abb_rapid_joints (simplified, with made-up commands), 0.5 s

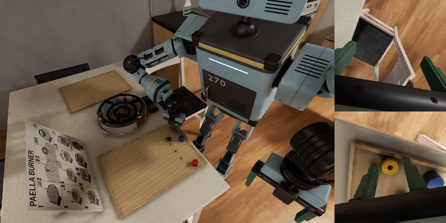R joints 80 47 -107 134 48 -78 79, 254 -177 25, -1 0 -100, -26 97 0, 42. L joints -13 135 31 104 124 -73 33, 466 336 354, 0 0 -100, 0 100 0, 110. Torso joints 459. Base. Camera 762 269 815, -51 -50 -70, -69 72 -1
T_ROB_R: MoveAbsJ [80.0,47.0,-107.1,133.6,47.7,-78.2,79.3], v10, fine, tool0;
T_ROB_R: g_MoveTo 42.4;
T_ROB_L: MoveAbsJ [-13.3,134.9,30.9,103.5,124.1,-72.5,33.0], v10, fine, tool0;
T_ROB_L: g_MoveTo 110.0;
Set_torso [458.9];
Set_base [0.0,0.0,0.0];

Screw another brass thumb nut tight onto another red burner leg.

T_ROB_R: MoveAbsJ [80.0,47.0,-107.1,133.7,47.6,-78.2,79.3], v10, fine, tool0;
T_ROB_R: g_MoveTo 0.0;
Set_base [0.0,-0.3,0.0];
